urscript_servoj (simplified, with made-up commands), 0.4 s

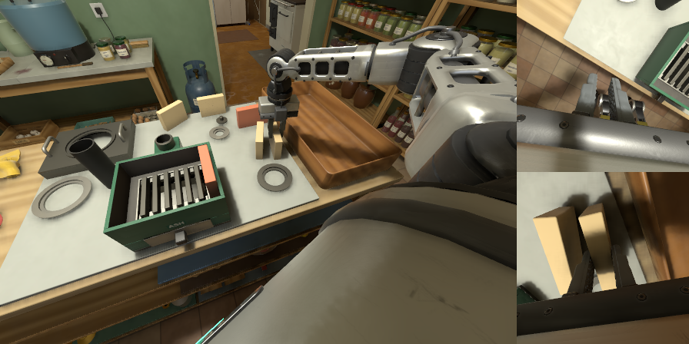R joints 88 67 -99 89 -91 79 -127, 452 -401 84, 0 0 -100, -52 -86 0, 24. L joints 123 61 -101 120 -80 90 58, 406 240 288, 26 0 -96, 0 -100 0, 18. Torso joints 405. Base. Head -38 50. Camera 100 -48 473, 50 -40 -76, -62 -78 0
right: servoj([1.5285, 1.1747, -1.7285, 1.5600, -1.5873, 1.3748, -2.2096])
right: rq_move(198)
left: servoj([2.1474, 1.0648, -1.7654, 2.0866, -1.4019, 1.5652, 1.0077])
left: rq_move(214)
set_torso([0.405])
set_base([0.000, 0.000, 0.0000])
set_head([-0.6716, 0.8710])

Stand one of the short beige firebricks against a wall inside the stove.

right: servoj([1.5598, 1.1847, -1.7108, 1.5754, -1.5785, 1.4210, -2.2062])
right: rq_move(255)
left: servoj([2.1482, 1.0678, -1.7651, 2.0889, -1.4018, 1.5655, 1.0074])
